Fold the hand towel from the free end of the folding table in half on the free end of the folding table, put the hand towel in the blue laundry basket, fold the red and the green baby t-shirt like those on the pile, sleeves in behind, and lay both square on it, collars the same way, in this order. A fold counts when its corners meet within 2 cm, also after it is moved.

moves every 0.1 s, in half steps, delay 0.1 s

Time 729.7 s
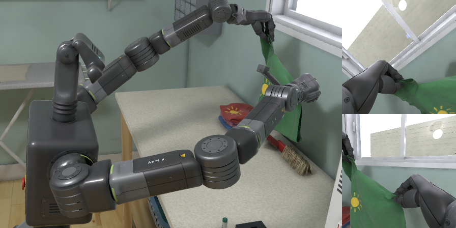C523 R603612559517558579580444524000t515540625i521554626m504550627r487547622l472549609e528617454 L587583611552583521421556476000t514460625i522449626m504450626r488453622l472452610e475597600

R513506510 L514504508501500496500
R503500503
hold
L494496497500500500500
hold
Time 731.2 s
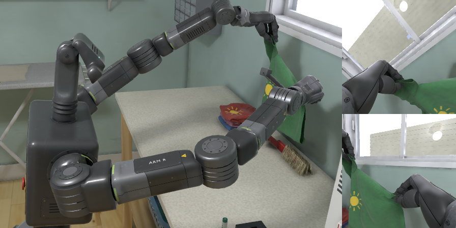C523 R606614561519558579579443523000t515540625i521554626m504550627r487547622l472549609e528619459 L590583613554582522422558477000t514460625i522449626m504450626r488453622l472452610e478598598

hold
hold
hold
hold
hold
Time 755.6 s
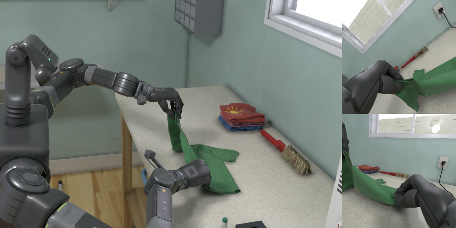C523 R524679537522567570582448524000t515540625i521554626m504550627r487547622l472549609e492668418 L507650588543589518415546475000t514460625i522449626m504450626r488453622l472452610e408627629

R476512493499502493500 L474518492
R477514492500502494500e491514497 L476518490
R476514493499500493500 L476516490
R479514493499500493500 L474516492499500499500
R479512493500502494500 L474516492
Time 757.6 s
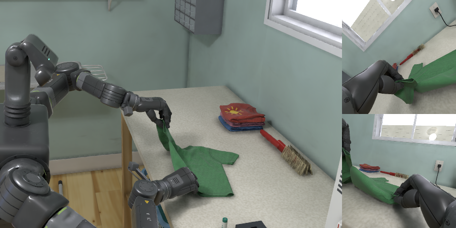C523 R517684535530566569578441523000t515540625i521554626m504550627r487547622l472549609e489674417 L498657586543588518415547475000t514460625i522449626m504450626r488453622l472452610e403630630

R489500489497500494500 L476510493494496509500
R487500490497500494500 L476512493496496510500
R489500492497500494500 L477512495496498510500e496494499
R489502492499498493500 L479512496494498509500e492494500
R490500490499498493500 L477510495494496509500
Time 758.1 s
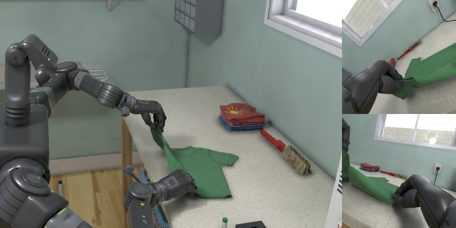C523 R514685533533566567574437525000t515540625i521554626m504550627r487547622l472549609e488675415 L492661585535593514412538470000t514460625i522449626m504450626r488453622l472452610e402630631

R489500489497500494500 L477512495494496511500
R489502489497500494500 L477510495496498510500
R489502492497500494500 L477512495494498509500
R489500492497500494500e497496494 L477512495494496509500
R489500492497500494500e497496494 L480512495494496509500
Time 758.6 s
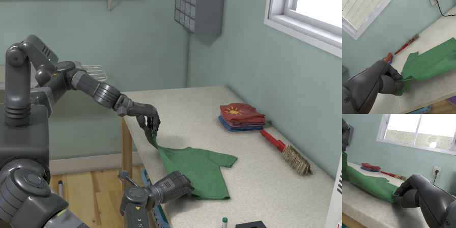C523 R512686531537566566571434527000t515540625i521554626m504550627r487547622l472549609e486675414 L486665583527596511411529466000t514460625i522449626m504450626r488453622l472452610e400630631

Re497498494 L486506494497498506500
hold
hold
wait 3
R500496497
R501494499t502513495i500493497m500497497r500505500l499505500
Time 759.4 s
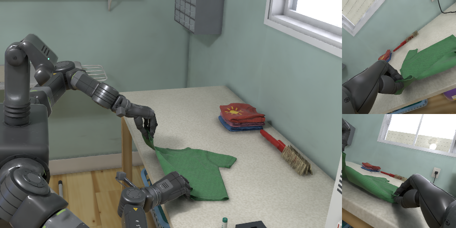C523 R511686530538566565569433527000t515540625i521554626m504550627r487547622l472549609e486675413 L485666583524597509410526465000t514460625i522449626m504450626r488453622l472452610e400630631

R503494500t501499498i500504499m500510500r500512500l498514501 L499498499
R504494501t500489499i500512499m500513499r500516501l500518500
R503494500t500486500i500515500m501512499r501510500
R503494500i500509500m500509499r500508499
Rt500495500m500504499r500505499l501503500
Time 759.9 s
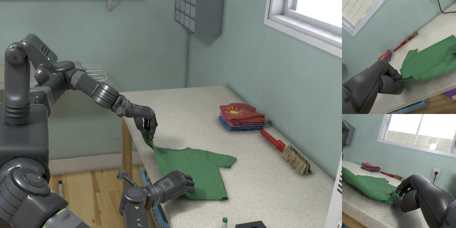C523 R512685530538566565569433527021t515529624i521567626m504564626r488562622l472567610e487675414 L485666583524597510410526465000t514460625i522449626m504450626r488453622l472452610e400630631

Rt500499500i500499500l501502500
R499496499i500499500
hold
hold
hold
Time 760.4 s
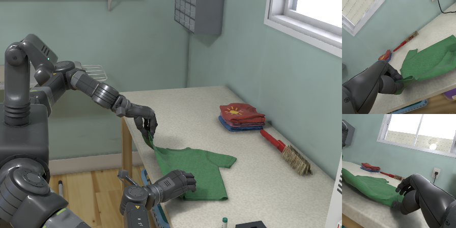C523 R512684531538566565569433527025t515527624i521567626m504566625r488566621l473569610e487674414 L485666583524597510410526465000t514460625i522449626m504450626r488453622l472452610e400630631

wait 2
R500496492
R503496486500500503500
R504494482
R504492482499500504500
R503492483
R503494483499500504500
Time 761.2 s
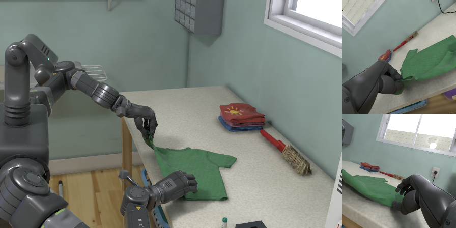C523 R513684528536567565571435527025t515527624i521567626m504566625r488566621l473569610e486673411 L485666583524597510410526465000t514460625i522449626m504450626r488453622l472452610e400630631

R503494483
R503492483499500504500
R503494483e503482486
R503492486497500506500
R506482491492502511500
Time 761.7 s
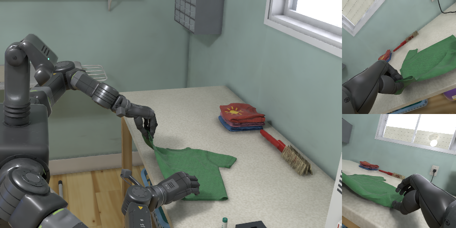C523 R514682524534569564573438528025t515527624i521567626m504566625r488566621l473569610e486669407 L485666583524597510410526465000t514460625i522449626m504450626r488453622l472452610e400630631

R507468496485504521500
R507462499480504526500
R506460500480502526500
R506462500480504526500
R507462499480504526500e526434528
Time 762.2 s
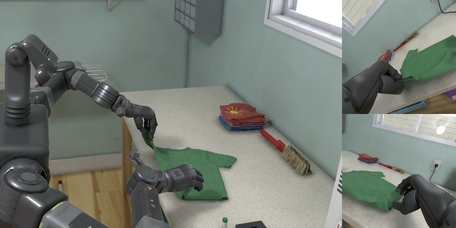C523 R516675522521583552584457534025t515527624i521567626m504566625r488566621l473569610e494654411 L485666583524597510410526465000t514460625i522449626m504450626r488453622l472452610e400630631

R507464499479504527500
R506466500482504527500
R503476500489502517500
hold
hold
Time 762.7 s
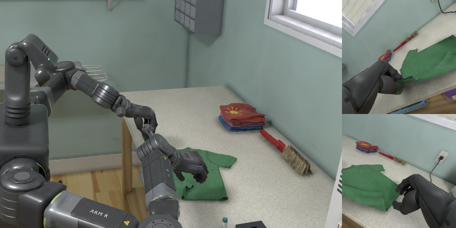C523 R517669522506592539591479536025t515527624i521567626m504566625r488566621l473569610e497644416 L485666583524597510410526465000t514460625i522449626m504450626r488453622l472452610e400630631

R497498497
hold
R500502506496498501500t500498500i500503500m500503500r500503500l500503500
R500508520486492506500
R502512533479486507500t500498500
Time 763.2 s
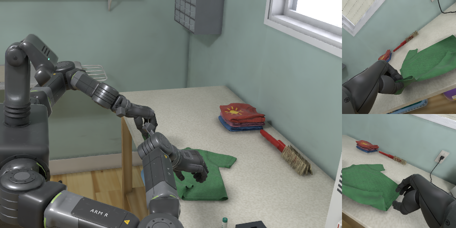C523 R517669523504593537591481537027t515526624i521568626m504568625r488568621l473571610e498643419 L484666583524597510410526465000t514460625i522449626m504450626r488453622l472452610e400630631

R502512535476486507500
R502512535476486507500
R500514534477486509500
R503514534477486509500
R503514534477486509500
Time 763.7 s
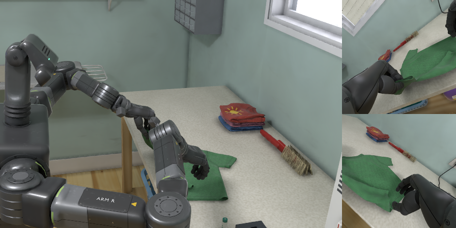C523 R517673531495598519586495550030t515525624i521569626m504569625r488569621l473572610e501639431 L485666583524597510410526465000t514460625i522449626m504450626r488453622l472452610e400630631

R503514534476486507500
R500514534476486507500e502480564
R500514534477486509500
R503514534477486509500
R502518527483490506500
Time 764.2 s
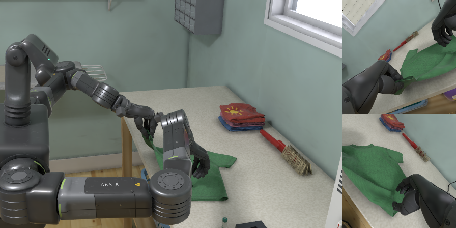C523 R518677540486599496579514560030t515525624i521570626m504569625r488569621l473572610e502635447 L485666583524597510410526465000t514460625i522449626m504450626r488453622l472452610e400630631

R500520511490494502500
R500522500
R499522496501500499500
R497522497
R499522499
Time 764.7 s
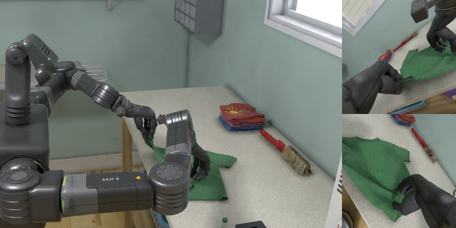C523 R518683543484598486575521562030t515525624i521570626m504569625r488569621l473572610e501637455 L485666583524597510410526465000t514460625i522449626m504450626r488453622l472452610e400630631

R500520497
R500514497
R500506497
hold
hold
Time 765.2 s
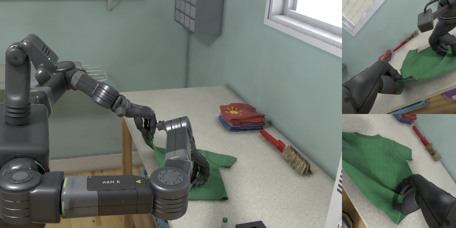C523 R518688543484598487575521562030t515525624i521570626m504569625r488569621l473572610e501639454 L485666583524597509410526465000t514460625i522449626m504450626r488453622l472452610e400630631

R497498497
hold
hold
R499500499
hold
R499500499
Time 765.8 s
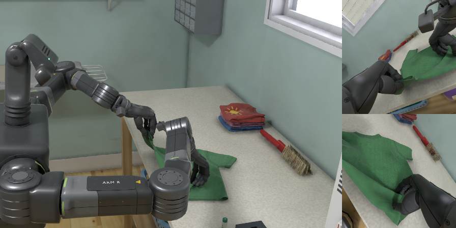C523 R518688543484598487575521562030t515525624i521570626m504569625r488569621l473572610e501640454 L485666583524597509410526465000t514460625i522449626m504450626r488453622l472452610e400630631

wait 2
Rt500505500i500494500m500495500r500496500l500495500
hold
R500498497t500505500i500494500m500495500r500496500l500495500
Rt500504500i500494500m500495500r500496500l500494500
Rt500504500i500494500m500495500r500496500l500494500
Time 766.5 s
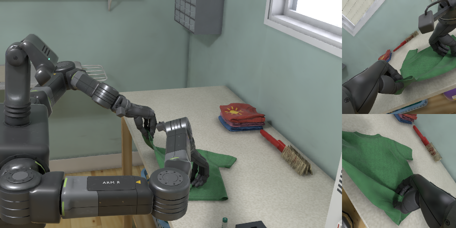C523 R518688543484598487575521562018t515530624i521563626m504564625r488565621l472566610e501640454 L485666583524597509410526465000t514460625i522449626m504450626r488453622l472452610e400630631

R499498499t500504500i500493499m500495500r500496500l500494500
Rt500504500i500493499m500495500r500496500l500494500
Rt500504500i500494500m500495500r500496500l500494500
Rt500505500i500496500m500495500r500496500l500494500
Rt500505500i500495500m500495500r500495500l500494500
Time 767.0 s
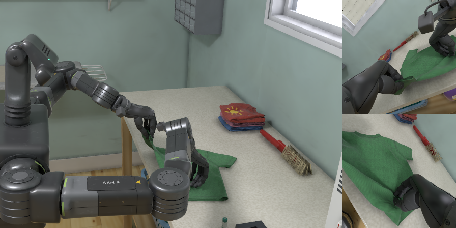C523 R518688543484598487575521562005t515535624i521554625m504556625r488559621l472557610e501640454 L485666583524597509410526465000t514460625i522449626m504450626r488453622l472452610e400630631

Rt500505500i500495499m500495500r500495500l500494499
Rt500506500i500495499m500495500r500495500
Rt500508500m500494500r500495500
Rt500509499r500495500
Rt501509497i499496498m500497498r500495500
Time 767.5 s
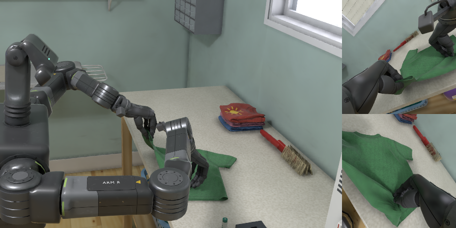C523 R518688543484598487575521562000t515539626i522549625m504550627r488551622l472549609e501640454 L485666583524597509410526465000t514460625i522449626m504450626r488453622l472452610e400630631

Rt501514496i499494498m501494497r500497500
Rt501516495i499493497
Rt501516495
hold
R500500497
hold
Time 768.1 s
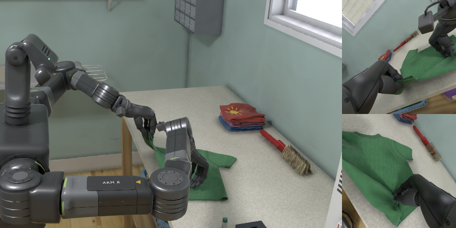C523 R518688543484598487575521562000t515541626i522549625m504550627r488547622l472549609e501640454 L485666583524597509410526465000t514460625i522449626m504450626r488453622l472452610e400630631

hold
hold
R499500499
hold
R500500500
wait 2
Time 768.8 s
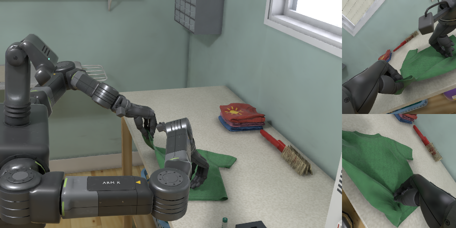C523 R518689543484598487575521562000t515541626i522549625m504550627r488547622l472549609e501640455 L484666583524597510410526465000t514460625i522449626m504450626r488453622l472452610e400630631

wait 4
Rt501520493i498490496m501492496
Rt502522492i498489496
Rm500491495
Rt502523491i499488495
hold
hold
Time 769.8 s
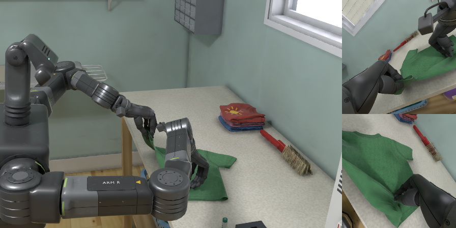C523 R518689543484598487575521562000t514542626i521548625m502550627r488547622l472549609e501640455 L484666583524597509410526465000t514460625i522449626m504450626r488453622l472452610e400630631

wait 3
R499492493503502500500
R496488490506504500500
R496484487507504499500t503522492
R494484489507504499500
R494484489507504499500
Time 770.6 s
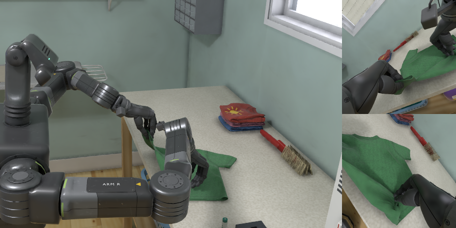C523 R518686542484598492577518561000t514542626i522548625m502550627r488547622l472549609e502640451 L485666583524597510410526465000t514460625i522449626m504450626r488453622l472452610e400630631

R494484489507506499500
R494484489507504499500e501492482
R497484489506504500500
hold
hold
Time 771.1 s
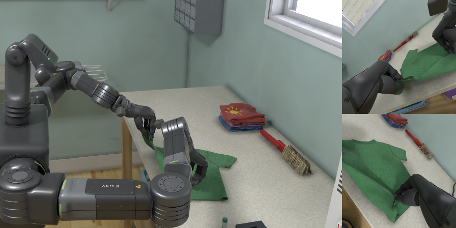C523 R517683540485599497579514559000t514542626i522548625m502550627r488547622l472549609e502639447 L484666583524597509410526465000t514460625i522449626m504450626r488453622l472452610e400630631

R499496499
hold
hold
hold
R496492490504506499500 L499496496499502501500
R491484483507512496500 L499496493500506503500
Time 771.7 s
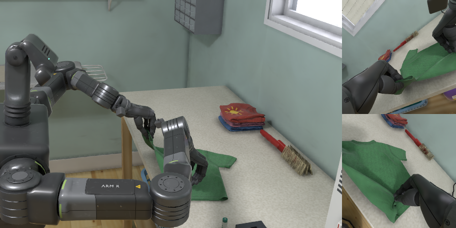C523 R517683540485599498580514558000t514542626i522548625m502550627r488547622l472549609e502638446 L485666583524597509410526465000t514460625i522449626m504450626r488453622l472452610e400630631

R490478479507514493500 L498494490500508503500
R488478480507514493500 L498496490499508501500
R491480480506514494500 L500496492499506501500
R491482480507514496500 L499496493500506503500
R490480479507514496500 L500496492500508503500
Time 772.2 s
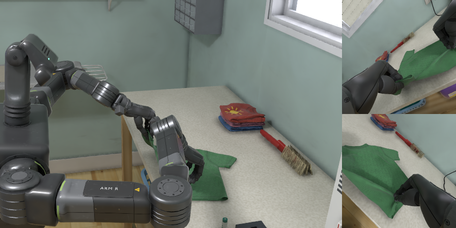C523 R515678536490599505587506549000t514542626i522548625m502550627r488547622l472549609e502637442 L485666581523597507408524470000t514460625i522449626m504450626r488453622l472452610e399630631

R490480479506512494500 L498496490499508501500
R490480482506512494500 L498496490499508501500
R490480482506514494500 L497496492500506503500
R490480482506514494500 L499494493500506503500
R488482480507514493500 L500496492499508501500
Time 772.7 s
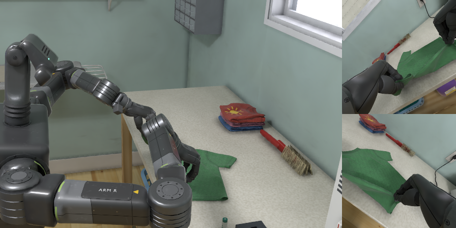C523 R513674531496599512592499538000t514542626i522548625m502550627r488547622l472549609e502636438 L484666580521598505405521476000t514460625i522449626m504450626r488453622l472452610e399629631

R483488483506512491500e500492489 L497498492500506500500
R474496486506510491500e500494494 L491502492500506500500
R470500488504510490500e500498503 L489504492
R470502488504510487500e501502504 L487506493500504500500
R472502489504508487500e501502504 L489504492500506500500
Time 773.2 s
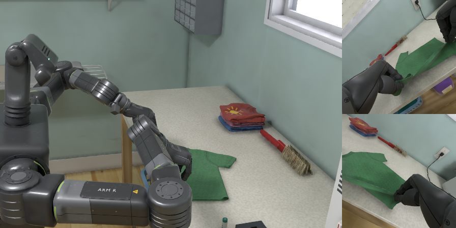C523 R508672528507598517596489527000t514542626i522548625m502550627r488547622l472549609e502635436 L483667578521598504404521481000t514460625i522449626m504450626r488453622l472452610e397630631

R472502489506508489500e500502508 L490504493500506500500
R472500489506510489500 L490504493500504500500
R470502488504510490500 L489506492500504500500
R469502489503510489500 L489504492500506500500
R472504489504508487500 L490504493
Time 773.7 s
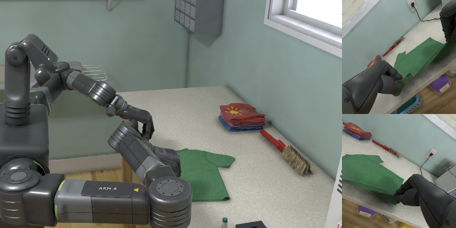C523 R501673525518596520596478519000t514542626i522548625m502550627r488547622l472549609e502636439 L480668576521598502403521486000t514460625i522449626m504450626r488453622l472452610e394631631

R474508492504506487500 L490506493500504500500
R477512495503506486500 L491506494
R479516496500506486500e500498534 L490506496503504500500
R480518495501504487500e499490530 L490508496
R480518495503504486500e498490534 L490508496500504500500
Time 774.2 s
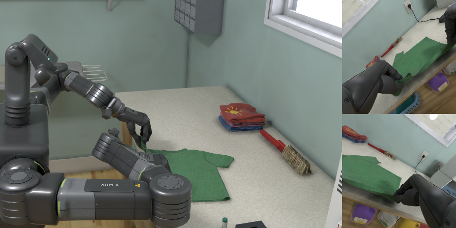C523 R496677524531593521593466513000t514542626i522548625m502550627r488547622l472549609e502636446 L478671576521598503403521489000t514460625i522449626m504450626r488453622l472452610e392632632

R480518495503506486500e498494537 L493506496
R479516496501506484500e498496542 L494504497
R482514496501504487500e495494540
R487510496500502492500
hold
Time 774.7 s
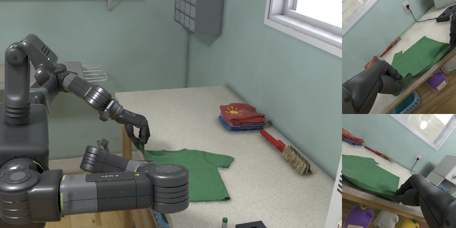C523 R492681524542588522589455509000t514542626i522548625m502550627r488547622l472549609e501635455 L477672576521598502403521490000t514460625i522449626m504450626r488453622l472452610e391633632

hold
hold
hold
hold
R506494497501498507500e501480484 L508492497500500503500
R511492497502496516500e502462469 L517488497500498506500
